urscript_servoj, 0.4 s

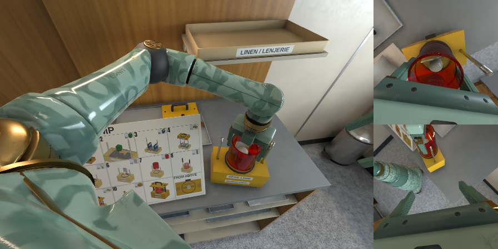R joints 91 24 -80 55 -102 107 70, 572 -122 289, -16 47 -87, 95 31 0, 110. L joints 92 25 -104 90 114 -90 95, 482 106 156, 0 0 -100, 6 -100 0, 95. Torso joints 408. Base. Head 39 46. Camera 107 51 616, 54 44 -72, 63 -78 0
servoj([1.5852, 0.4193, -1.3965, 0.9678, -1.7879, 1.8727, 1.2160]) # right
rq_move(0) # right
servoj([1.6003, 0.4323, -1.8102, 1.5679, 1.9965, -1.5721, 1.6660]) # left
rq_move(35) # left
set_torso([0.408])
set_base([0.000, 0.000, 0.0000])
set_head([0.6803, 0.8022])

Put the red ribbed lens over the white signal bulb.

servoj([1.5851, 0.4198, -1.3963, 0.9686, -1.7879, 1.8725, 1.2164]) # right
servoj([1.5825, 0.4277, -1.8128, 1.5560, 1.9762, -1.5579, 1.6583]) # left
rq_move(45) # left
set_base([0.000, 0.000, -0.0001])
set_head([0.6784, 0.8020])
